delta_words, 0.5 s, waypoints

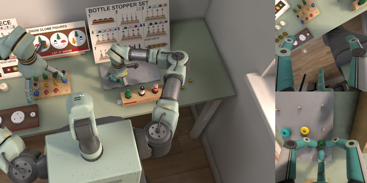R -59 1294 759, 0 100 0, -37 0 -93, 24, tips 0 -20 132, 17 10 132, -17 11 133. L -333 940 540, 0 100 0, 98 0 22, 142, tips 0 82 147, 71 -41 147, -71 -41 147. Base. Camera 1315, 3 88 47, 100 -3 0

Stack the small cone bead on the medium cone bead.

R down 13 tipaway 0 close 8t500504500i496498500m503497500 L right 0 B500500500
